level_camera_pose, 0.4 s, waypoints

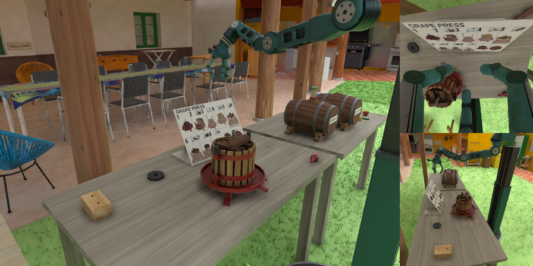R 98 195 1402, -8 100 -2, 99 8 14, 55, tips 0 -36 153, 31 18 153, -31 18 153. Base. Camera 619, 0 34 94, 100 1 0
R524549601492600498599508514055t500500500i500500500m500500500 B500500500

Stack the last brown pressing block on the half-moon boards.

R524548602491600499599509514054i499500500
